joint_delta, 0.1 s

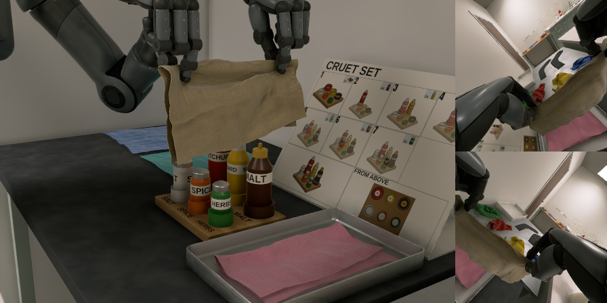R joints 102 44 -83 113 -119 102 -67, 488 -19 301, 18 -11 -98, 88 -43 21, 0, tips 16 41 122, 24 52 124, 6 45 63, -14 43 56. L joints 26 21 -8 122 36 -90 1, 584 143 297, 18 -11 -98, -81 54 -21, 0, tips 15 -41 122, 24 -54 124, 6 -45 63, -14 -43 56. Torso joints 708. Base. Camera 748 -625 390, -29 91 -28, 95 31 1

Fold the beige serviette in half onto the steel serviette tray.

R499499499495498497497500t503514495i499486494m500500500r500500500 L502489502492492498492500t504487495i499515493m500500500r500500500 B500500500
